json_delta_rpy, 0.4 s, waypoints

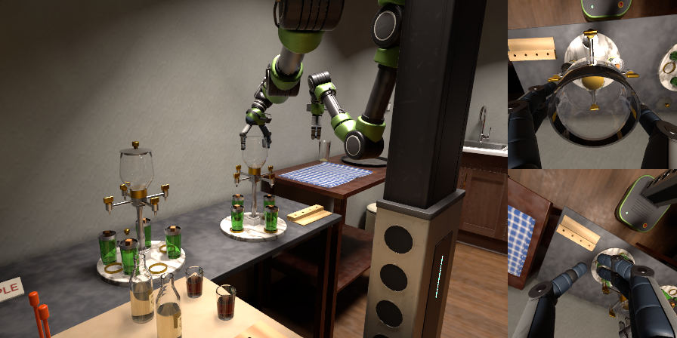R 474 -398 406, 0 0 -100, -58 82 0, 15, tips 0 -16 145, 12 16 147, -12 15 147. L 610 -164 367, 0 0 -100, 15 99 0, 101, tips 0 60 144, 12 -58 147, -12 -59 147. Base. Camera -383 845 608, 68 -69 -23, -71 -71 2

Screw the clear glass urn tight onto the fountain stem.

{"right": {"position": {"x": 0.0, "y": 0.0, "z": -0.1}, "grip": 0.11, "thumb": {"thumb_x": 0.0, "thumb_y": 0.2, "thumb_z": -0.1}, "index": {"index_x": 0.0, "index_y": -0.6, "index_z": 0.1}, "middle": {"middle_x": 0.0, "middle_y": 0.1, "middle_z": 0.0}}, "left": {"position": {"x": -0.2, "y": -0.2, "z": -0.4}, "rotation": {"roll": 0.1, "pitch": 0.2, "yaw": -2.8}, "grip": 0.74, "thumb": {"thumb_x": 0.0, "thumb_y": -5.7, "thumb_z": 0.6}, "index": {"index_x": 0.0, "index_y": 5.0, "index_z": 0.0}, "middle": {"middle_x": 0.0, "middle_y": 5.2, "middle_z": 0.0}}, "base": {"forward": -0.1, "left": 0.1, "turn_left": 0.0}}
